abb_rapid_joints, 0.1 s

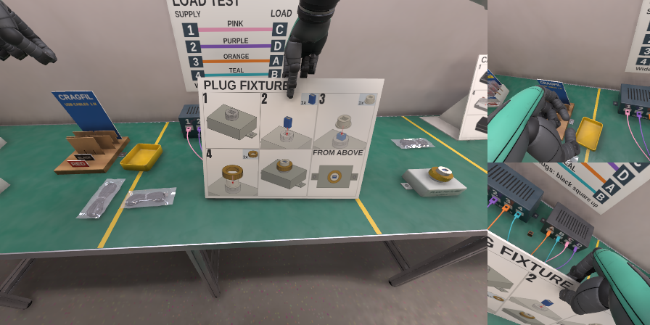R joints 127 29 -90 75 91 -93 50, 601 -106 251, -28 2 -96, 96 -7 -29, 0, tips 15 40 124, 24 50 126, 6 52 125, -10 43 56, -22 42 51. L joints 97 69 -41 107 69 -99 75, 545 337 321, 27 -33 -90, -77 -63 0, 4, tips 18 -33 107, 18 -61 108, 6 -44 74, -10 -40 66, -22 -39 60. Torso joints 156. Base. Head 0 29. Camera 197 0 401, 74 0 -68, 0 -100 0
T_ROB_R: MoveAbsJ [127.2,28.6,-90.1,75.1,91.2,-92.9,50.2], vmax, fine, tool0;
T_ROB_R: g_MoveTo 0.0;
T_ROB_R: Set_thumb [15.1,39.7,123.9];
T_ROB_R: Set_index [24.5,50.1,125.7];
T_ROB_R: Set_middle [5.7,51.8,124.7];
T_ROB_R: Set_ring [-9.9,43.1,55.9];
T_ROB_R: Set_little [-21.9,41.6,50.7];
T_ROB_L: MoveAbsJ [96.7,68.8,-40.5,107.3,69.0,-99.0,74.8], vmax, fine, tool0;
T_ROB_L: g_MoveTo 4.3;
T_ROB_L: Set_thumb [17.7,-33.0,106.7];
T_ROB_L: Set_index [18.0,-61.1,107.8];
T_ROB_L: Set_middle [6.4,-43.6,73.8];
T_ROB_L: Set_ring [-10.0,-40.1,66.0];
T_ROB_L: Set_little [-21.6,-39.2,59.7];
Set_torso [156.0];
Set_base [0.0,0.0,0.0];
Set_head [0.1,28.6];

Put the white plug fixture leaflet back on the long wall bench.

T_ROB_R: MoveAbsJ [126.5,28.0,-90.3,73.8,90.5,-92.2,49.6], vmax, fine, tool0;
T_ROB_R: Set_thumb [24.8,83.3,95.2];
T_ROB_R: Set_index [16.6,27.0,113.2];
T_ROB_R: Set_middle [4.7,33.2,112.5];
T_ROB_R: Set_ring [-10.0,43.3,55.7];
T_ROB_R: Set_little [-21.6,41.6,50.7];
T_ROB_L: MoveAbsJ [96.7,68.7,-40.5,107.2,69.0,-99.0,74.7], vmax, fine, tool0;
T_ROB_L: g_MoveTo 4.7;
T_ROB_L: Set_thumb [17.8,-32.5,106.7];
T_ROB_L: Set_index [18.1,-60.8,107.7];
T_ROB_L: Set_middle [6.4,-43.7,73.6];
T_ROB_L: Set_ring [-10.1,-40.1,65.5];
T_ROB_L: Set_little [-21.4,-39.2,59.8];
Set_base [0.1,0.0,0.0];
